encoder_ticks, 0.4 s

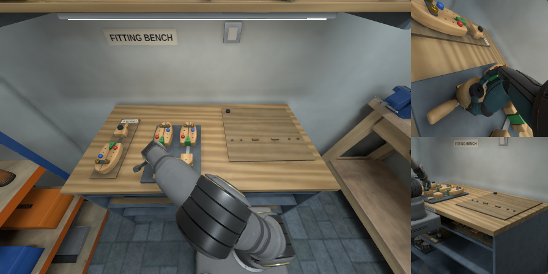R joints -96 28 -47 107 5 20 29, 367 382 54, -1 0 -100, 90 43 0, 14, tips 15 21 91, 17 56 92, 6 38 53. Torso joints 475. Base. Head 0 49. Camera 17 159 624, 65 0 -76, 0 -100 0
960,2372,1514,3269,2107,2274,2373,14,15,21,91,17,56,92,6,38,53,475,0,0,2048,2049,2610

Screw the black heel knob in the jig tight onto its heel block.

964,2373,1519,3267,2109,2273,2369,21,14,15,91,17,62,92,6,37,53,475,0,0,2048,2048,2610
